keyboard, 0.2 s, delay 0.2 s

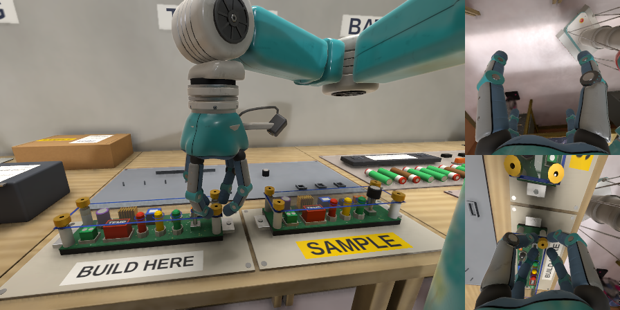R -23 144 241, -1 100 1, -49 0 -87, 24, tips 0 -19 123, 19 0 123, 0 18 123, -19 0 123. L -446 -91 -215, 0 100 0, 70 0 72, 126, tips 0 73 123, 73 0 123, 0 -73 123, -73 0 123. Base. Head -46 17. Camera 1057, 0 29 96, 100 0 0

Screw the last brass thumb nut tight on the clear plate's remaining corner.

R> w1 q25 l1
